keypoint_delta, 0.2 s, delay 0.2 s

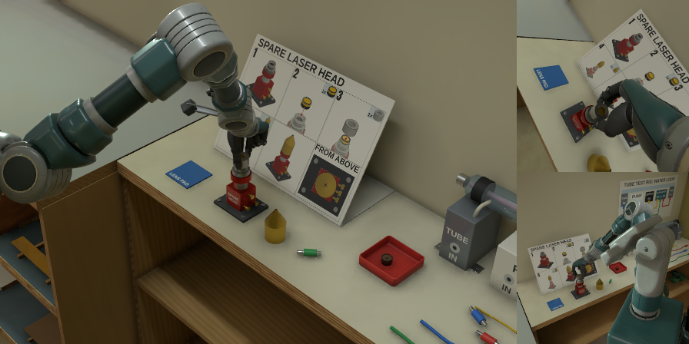R -25 1088 1528, 0 100 1, 24 -1 97, 27, tips 15 25 124, 24 68 126, 6 67 125, -9 41 58, -21 40 52. Base. Camera 1222, 1 59 81, 100 -1 0

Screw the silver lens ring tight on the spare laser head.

R499500501483499532519500467t504527491i498485496m499487495r499501498l500502499 B500500500
